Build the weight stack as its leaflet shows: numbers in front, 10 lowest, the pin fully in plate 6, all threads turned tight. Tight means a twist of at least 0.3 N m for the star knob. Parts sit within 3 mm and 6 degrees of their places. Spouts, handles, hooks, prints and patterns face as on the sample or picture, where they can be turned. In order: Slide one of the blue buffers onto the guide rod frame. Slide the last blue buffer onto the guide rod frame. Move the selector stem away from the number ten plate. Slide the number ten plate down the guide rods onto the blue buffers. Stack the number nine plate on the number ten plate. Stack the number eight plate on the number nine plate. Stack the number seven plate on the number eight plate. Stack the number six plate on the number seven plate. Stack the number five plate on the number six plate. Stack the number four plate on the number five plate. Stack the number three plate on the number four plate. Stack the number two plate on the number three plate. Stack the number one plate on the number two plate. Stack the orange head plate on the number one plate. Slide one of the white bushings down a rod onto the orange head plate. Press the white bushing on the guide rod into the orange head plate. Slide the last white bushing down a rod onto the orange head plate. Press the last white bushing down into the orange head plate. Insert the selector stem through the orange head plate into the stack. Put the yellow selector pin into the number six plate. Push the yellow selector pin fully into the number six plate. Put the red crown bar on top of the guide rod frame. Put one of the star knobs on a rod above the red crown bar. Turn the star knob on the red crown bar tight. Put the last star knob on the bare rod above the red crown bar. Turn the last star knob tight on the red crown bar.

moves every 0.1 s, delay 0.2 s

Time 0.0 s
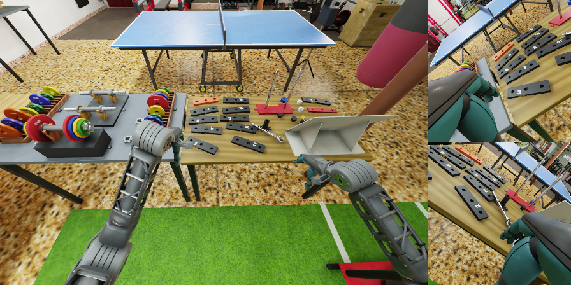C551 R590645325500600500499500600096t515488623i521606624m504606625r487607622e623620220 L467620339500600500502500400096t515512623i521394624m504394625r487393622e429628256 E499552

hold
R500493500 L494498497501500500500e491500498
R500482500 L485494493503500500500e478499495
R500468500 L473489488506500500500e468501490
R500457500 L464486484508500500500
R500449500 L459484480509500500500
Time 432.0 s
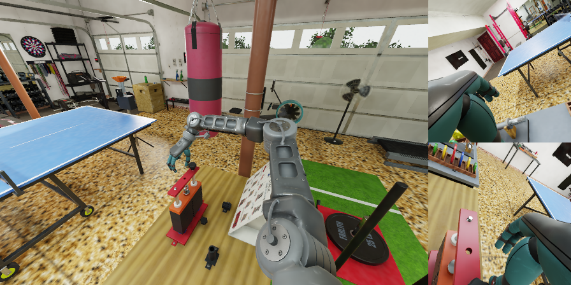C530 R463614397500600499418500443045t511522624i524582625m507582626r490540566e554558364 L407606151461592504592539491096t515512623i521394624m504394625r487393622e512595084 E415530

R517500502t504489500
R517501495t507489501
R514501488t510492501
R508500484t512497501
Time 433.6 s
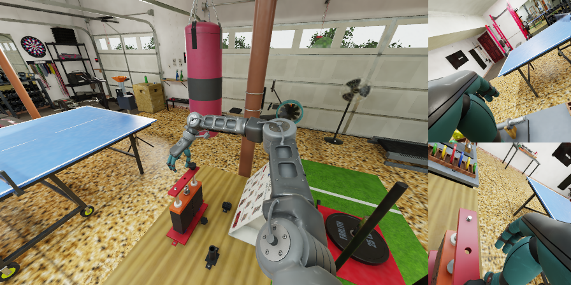C530 R463614397500600499418500443043t520524624i524582625m507582626r490540566e554558364 L407606151461592504592539491096t515512623i521394624m504394625r487393622e512595084 E415530

R519501500t499485501
R516501493t504488501
R512501487t508493501
R505501483t510497501
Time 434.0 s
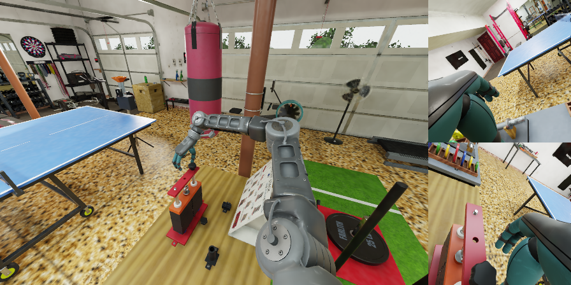C530 R468615401500600500418500443055t504512623i524582625m507582626r490540566e556557363 L407606151461592504592539491096t515512623i521394624m504394625r487393622e512595084 E415530

R499501482t511502501
R492501484t510507501
R486501487t507511501
R482501493t502514500
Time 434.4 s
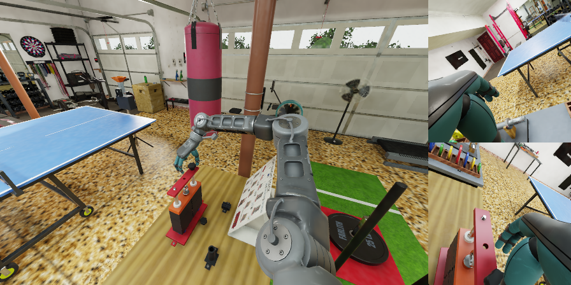C530 R471615396500600500418501443068t512499624i524582625m507582626r490540566e560554360 L408606151461592504592539491096t515512623i521394624m504394625r487393622e512595084 E415530

R481501500t496516500
R483500507t491516500
R488500514t488511500
R495500518t486503500
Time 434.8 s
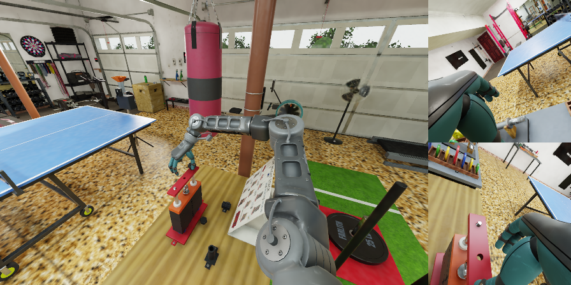C530 R465615393501600499418500443055t529512624i524582625m507582626r490540566e557554362 L408606151461592504592539491096t515512623i521394624m504394625r487393622e512595084 E415530

R503501518t488497500
R509501514t491492501
R514501509t495489501
R516501503t500487501
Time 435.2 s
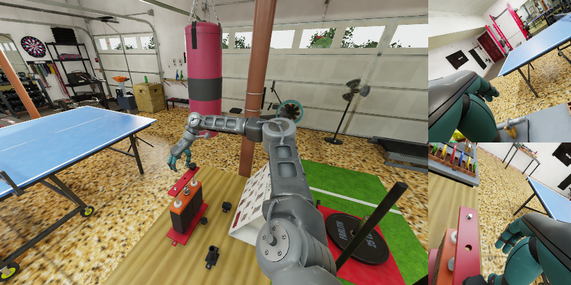C530 R464615398500600500418500443043t514524623i524582625m507582626r490540566e553558364 L407606151461592504592539491096t515512623i521394624m504394625r487393622e512595084 E415530

R518501497t504487501
R515501490t508489501
R510501485t512494501e515494494
R502501482t512500501
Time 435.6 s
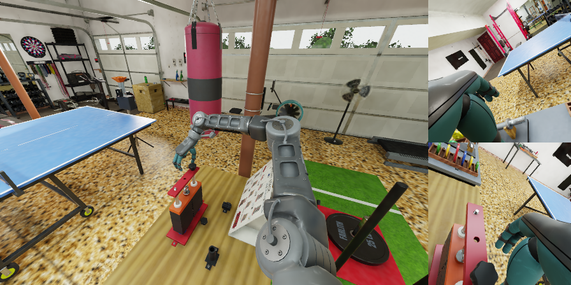C530 R470615400500600500418500443058t505509623i524582625m507582626r490540566e556556362 L407606151461592504592539491096t515512623i521394624m504394625r487393622e512595084 E415530

R496501482t511505501
R490501485t507509501
R484501489t503512501
R482501496t498514501
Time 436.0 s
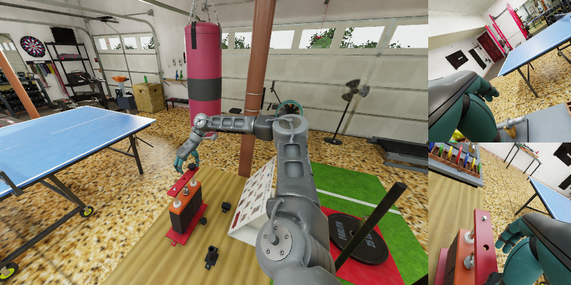C530 R471615394501600500418500443067t519500624i524582625m507582626r490540566e560554361 L408606151461592504592539491096t515512623i521394624m504394625r487393622e512595084 E415530

R482501503t495515500
R486501510t490511500
R490500516t487506500
R498500518t488498500
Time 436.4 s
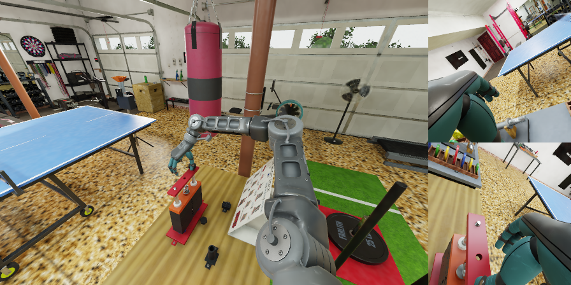C530 R466615393501600499418500443055t529512624i524582625m507582626r490540566e557555362 L408606151461592504592539491096t515512623i521394624m504394625r487393622e512595084 E415530

R505501517t489493500
R507501511t492489500
R505501506t495486501
Rt500486501
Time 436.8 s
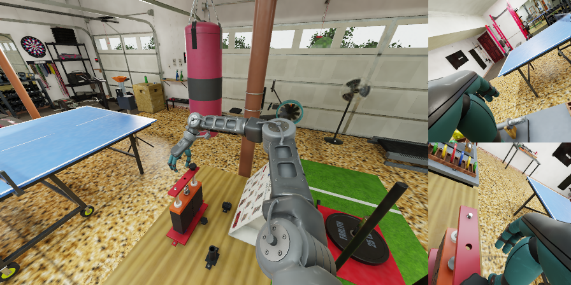C530 R464615399500600500418500443044t512523623i524582625m507582626r490540566e553558364 L407606151461592504592539491096t515512623i521394624m504394625r487393622e512595084 E415530

Rt502488500
Rt504491500
Rt506493500
Rt507495501
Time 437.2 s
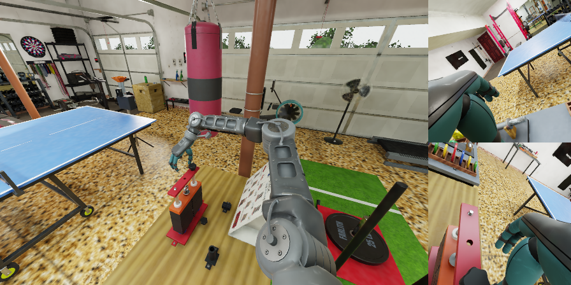C530 R465615400500600500418500443056t508511624i524582625m507582626r490540566e553559364 L407606151461592504592539491096t515512623i521394624m504394625r487393622e512595084 E415530

Rt508497501
R503500500t509499501
R509500501t510500500
R514500500t510501500
